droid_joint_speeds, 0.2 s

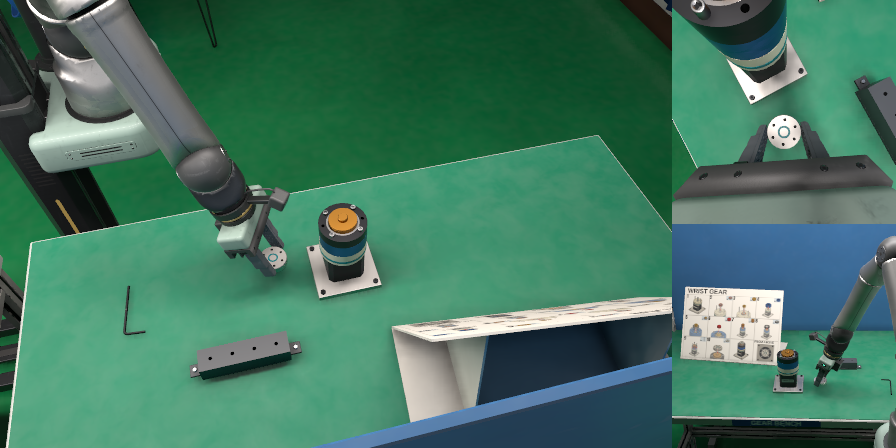R joints 80 35 19 122 17 9 -60, 295 -415 45, 32 -14 -94, -40 -92 0, 47. Torso joints 522. Camera 291 -962 827, 13 60 -79, 97 -23 -2

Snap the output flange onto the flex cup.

[-0.15, -0.56, -0.12, -0.06, 0.00, 0.58, 0.23, 0.67, 0.000]
